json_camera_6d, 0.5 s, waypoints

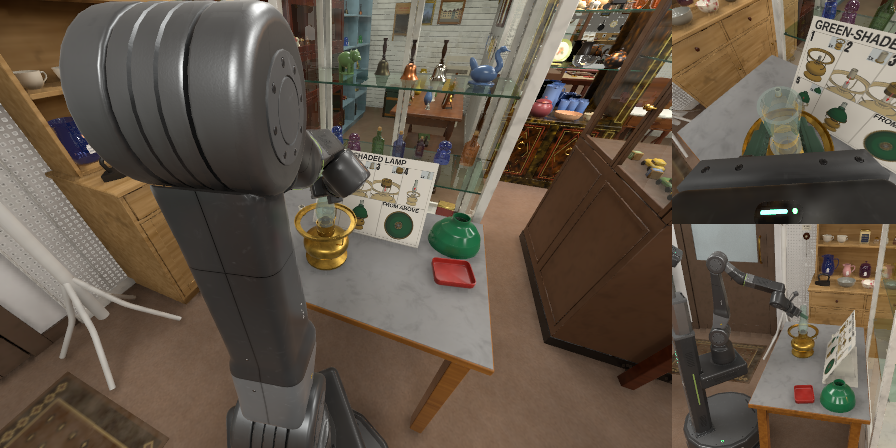R -33 -95 735, -25 2 97, 95 -20 25, 39. Camera 643, 0 -78 -62
{"arm": {"position": [-0.033, -0.095, 0.735], "rotation": [-0.199, -0.980, -0.030, 0.948, -0.200, 0.248], "gripper": 0.039}}

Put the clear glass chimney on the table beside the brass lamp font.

{"arm": {"position": [-0.033, -0.126, 0.710], "rotation": [-0.198, -0.980, -0.031, 0.948, -0.200, 0.247], "gripper": 0.028}}
